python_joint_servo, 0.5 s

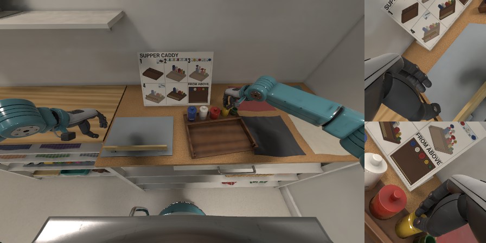R joints 72 47 -75 90 52 -51 31, 605 -235 900, 6 -1 -100, 95 31 5, 4, tips 15 36 124, 21 52 125, 5 58 125. L joints 80 88 -86 133 54 -52 46, 415 331 951, 0 0 -100, -98 18 0, 33, tips 15 -23 124, 21 -70 125, 4 -71 126. Torso joints 307. Base. Head 0 52. Camera 144 0 1355, 62 0 -79, 0 -100 0
right.servo_j([1.261, 0.822, -1.315, 1.576, 0.909, -0.886, 0.543])
right.gripper.move(0.004)
right.move_thumb(0.015, 0.036, 0.124)
right.move_index(0.021, 0.052, 0.125)
right.move_middle(0.005, 0.058, 0.125)
left.servo_j([1.388, 1.534, -1.495, 2.318, 0.947, -0.910, 0.812])
left.gripper.move(0.033)
left.move_thumb(0.015, -0.023, 0.124)
left.move_index(0.021, -0.070, 0.125)
left.move_middle(0.004, -0.071, 0.126)
torso.move(0.307)
base.move(0.000, 0.000, 0.000)
head.move(0.002, 0.907)

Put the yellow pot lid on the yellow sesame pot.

right.servo_j([1.242, 0.813, -1.319, 1.554, 0.898, -0.862, 0.539])
right.gripper.move(0.000)
right.move_thumb(0.015, 0.052, 0.118)
right.move_index(0.020, 0.047, 0.123)
right.move_middle(0.005, 0.047, 0.120)
left.servo_j([1.388, 1.530, -1.494, 2.315, 0.948, -0.912, 0.811])
left.move_index(0.021, -0.071, 0.125)
left.move_middle(0.004, -0.072, 0.125)
head.move(0.000, 0.907)
